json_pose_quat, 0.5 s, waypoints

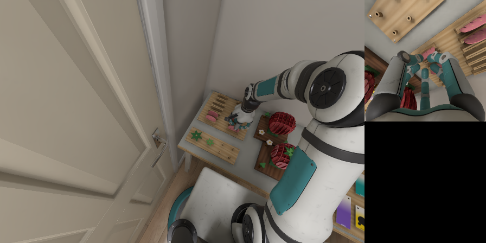R 494 155 106, 0 0 -100, 100 -1 0, 24, tips 0 -20 146, 20 -6 147, 12 16 147, -12 16 147, -19 -7 146. Base. Camera 0 220 831, 44 24 -87, 48 -88 0
{"arm": {"position": [0.494, 0.155, 0.106], "rotation": [0.001, 0.709, 0.705, -0.002], "gripper": 0.024, "thumb": [0.000, -0.020, 0.146], "index": [0.020, -0.006, 0.147], "middle": [0.012, 0.016, 0.147], "ring": [-0.012, 0.016, 0.147], "little": [-0.019, -0.007, 0.146]}, "base": [0.000, 0.000, 0.000]}

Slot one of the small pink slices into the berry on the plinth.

{"arm": {"position": [0.496, 0.156, 0.064], "gripper": 0.025, "thumb": [0.000, -0.021, 0.146], "index": [0.019, -0.006, 0.147], "middle": [0.012, 0.017, 0.147]}}
